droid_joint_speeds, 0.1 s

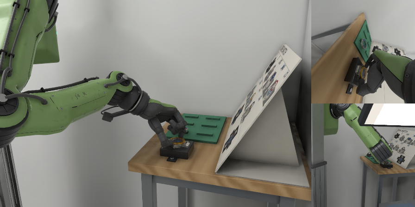R joints -31 50 137 -57 0, 380 -333 30, 35 -56 -75, 85 53 0, 24, tips 16 20 107, 16 73 108, 7 43 74, -10 40 66. Torso joints 715. Base. Camera 58 -939 331, 38 89 -27, 92 -40 -3

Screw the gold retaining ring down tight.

[0.03, -0.05, 0.01, -0.06, -0.03, 0.91, 0.000, 0.017, -0.004, 0.005, -0.017, -0.006, 0.000, 0.000, -0.016, 0.000, 0.000, -0.010, 0.000, 0.000, 0.000, 0.00]
